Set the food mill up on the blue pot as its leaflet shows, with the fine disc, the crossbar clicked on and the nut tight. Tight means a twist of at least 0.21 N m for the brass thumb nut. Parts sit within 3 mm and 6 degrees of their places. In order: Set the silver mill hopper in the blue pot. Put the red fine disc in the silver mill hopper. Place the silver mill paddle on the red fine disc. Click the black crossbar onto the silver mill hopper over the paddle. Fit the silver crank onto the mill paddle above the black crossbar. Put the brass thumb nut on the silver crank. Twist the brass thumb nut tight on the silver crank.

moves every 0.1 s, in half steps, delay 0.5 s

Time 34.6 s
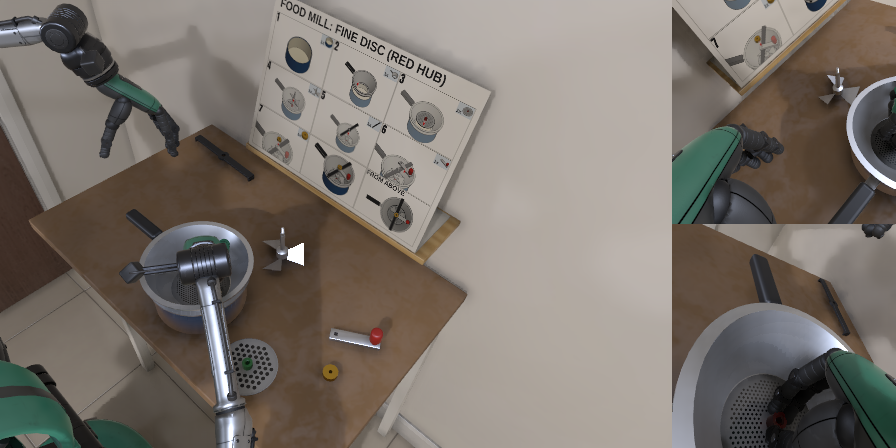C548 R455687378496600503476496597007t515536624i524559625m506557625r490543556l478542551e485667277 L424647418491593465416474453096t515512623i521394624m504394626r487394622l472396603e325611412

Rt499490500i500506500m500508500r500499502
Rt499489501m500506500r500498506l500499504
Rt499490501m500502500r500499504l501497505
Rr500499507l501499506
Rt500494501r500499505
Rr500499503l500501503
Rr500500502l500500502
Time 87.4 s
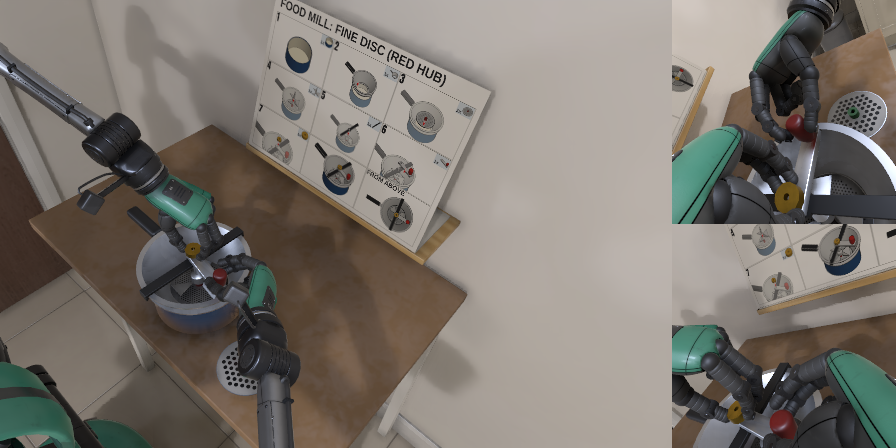C548 R467664366423541548553500585020t515528624i524564625m507563625r490541565l479539558e497634239 L453666379499600500406499533020t515470624i524436625m506436625r490457556l478458551e355590413

L502498498498624500500e601536481
L502500498498626502500
L502498498498626502500e615508456
L500498496500626502500
L500498496500626500500e596496445
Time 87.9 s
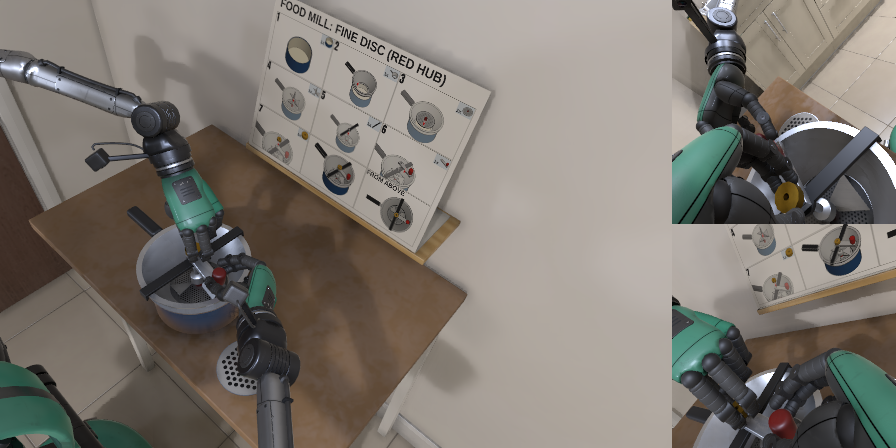C548 R467664366423541548553500585020t515528625i524564625m507563625r490541565l479539559e497634239 L453666379500600500460500592020t515470624i524436625m506436625r490457556l478458551e365606415

L500498496500620502500t501484495i499509498m500508497
L500498498502586502500t500495499i500503499m500503499
L500498498502546502500t500501500i500499500m500499500
L500498498t500501500m500498500
Lt500501500i500498500m500498500
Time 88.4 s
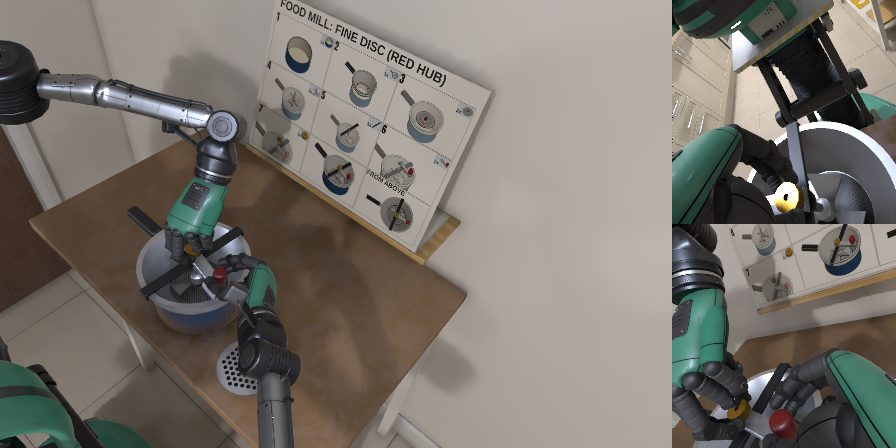C548 R468664366423541548553500585020t515528625i524564625m507563625r490541565l479539559e497634239 L453666379501600499563501577020t515470624i524436625m506436625r490457556l478458551e390610405

L500498500502502500500t499501500i500498500m500498500
Lt499503500i500496500m500497500
L500498498500500500500i500497500m500497500
Lr500501502l500501501
L500498500500472500500r500502504l500500503e490496508
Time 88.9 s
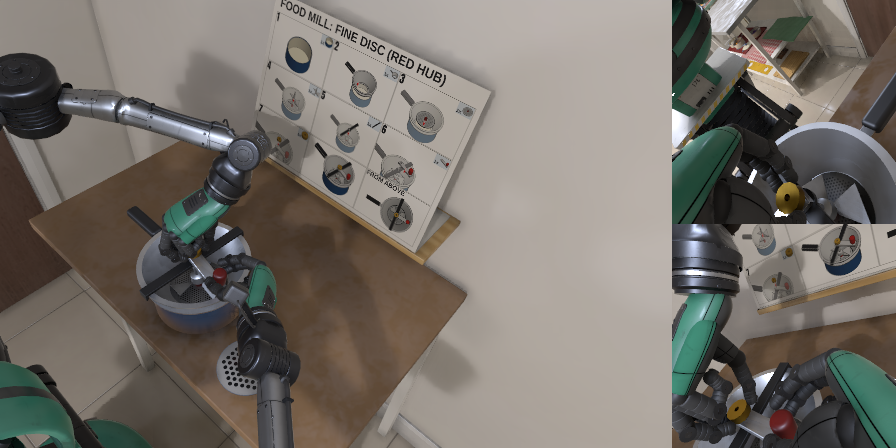C548 R467664366423541548553500585020t515528625i524564625m507563625r490541565l479539559e497634239 L453666379500600499589501546025t516473624i524434625m506434625r490457556l478458551e397610400

R500500500 L498496502500426500500t500501500r500501503l500501503
L498496504500388500500i499499500r500501506l501502506e436498546
R500500502 L496498504500374500500
L498498502500372502500r500501505l500500503e398496553
L498498500498372500500r500500502l500500502
